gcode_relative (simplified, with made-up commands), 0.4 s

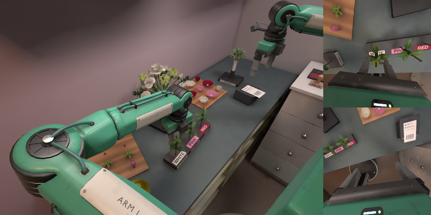R 450 -364 335, 0 0 -100, 0 -100 0, 110. L 500 52 147, 0 -1 -100, -7 -100 1, 40. Base. Camera 177 345 687, 62 -43 -65, -59 -80 -3

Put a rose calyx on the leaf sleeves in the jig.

T2 G91 G1 X0.4 Y-0.3 Z-4.7 A0.0 B0.0 C0.0 S56.1
